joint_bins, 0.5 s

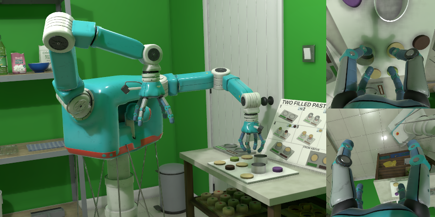R joints 145 69 -124 121 -49 70 146, 354 -226 303, 0 0 -100, 0 100 0, 126, tips 0 -73 123, 72 0 123, 0 72 123, -72 0 123. L joints 79 66 -85 95 -87 74 -45, 489 323 82, 0 1 -100, 0 -100 -1, 50, tips 0 32 123, 32 0 123, 0 -32 123, -32 0 123. Torso joints 444. Base. Camera 1106 -1319 531, -54 83 -14, 84 54 -5

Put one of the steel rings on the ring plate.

128 128 128 128 128 128 128 255 128 128 128 128 128 128 128 128 128 128 128 128 131 108 129 109 128 131 130 149 128 137 128 137 128 128 128 118 128 118 128 128 128 128 128 128
